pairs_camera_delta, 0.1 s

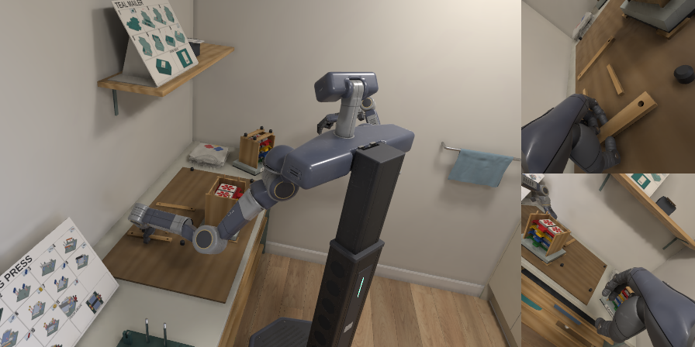R 311 -180 1779, -35 81 47, -93 -35 -8, 36, tips 15 21 124, 24 72 125, 7 72 125, -10 40 66, -21 39 60. L -460 269 1540, -26 83 49, -11 48 -87, 10, tips 18 -29 106, 18 -64 107, 6 -43 71, -10 -40 63, -21 -40 57. Base. Camera 1024, 9 -87 -48

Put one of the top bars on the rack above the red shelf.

R: position x=+0 y=+0 z=+0 grip=-1 thumb thumb_x=+0 thumb_y=-1 thumb_z=+0 index index_x=+0 index_y=+0 index_z=+0 middle middle_x=+0 middle_y=+0 middle_z=+0 ring ring_x=+0 ring_y=+0 ring_z=+0 little little_x=+0 little_y=+0 little_z=+0 | L: position x=+1 y=-12 z=-7 grip=-10 thumb thumb_x=+0 thumb_y=-9 thumb_z=-3 index index_x=+1 index_y=+11 index_z=-4 middle middle_x=+0 middle_y=+0 middle_z=-2 ring ring_x=+0 ring_y=+0 ring_z=-2 little little_x=+1 little_y=+0 little_z=-2 | base forward=+0 left=+0 turn_left=+0.0
